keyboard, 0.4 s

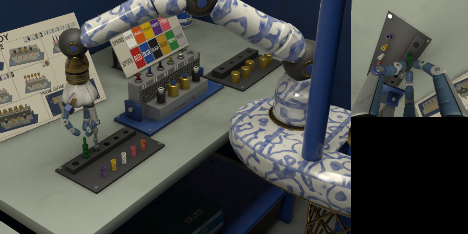R -252 824 1302, 1 100 0, -79 0 62, 17, tips 0 -17 146, 15 8 147, -14 8 147. Base. Camera 938, 0 52 86, 100 1 0

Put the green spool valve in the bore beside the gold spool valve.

> d1 f20
